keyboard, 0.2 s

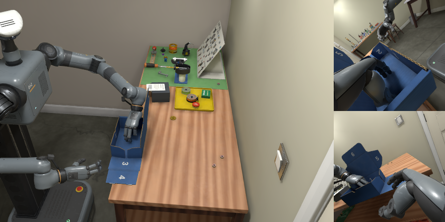R -324 1045 967, 32 34 88, 95 -7 -32, 65, tips 17 6 123, 27 87 125, 6 87 124, -13 40 67. L -161 1074 1195, 1 100 -1, 24 1 97, 63, tips 17 -7 123, 27 -86 125, 6 -86 125, -13 -41 66. Base. Camera 1893, 2 61 80, 100 -3 0

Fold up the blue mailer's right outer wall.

R> a7 f19 w7 i7 e2 l2 x1 L> x15
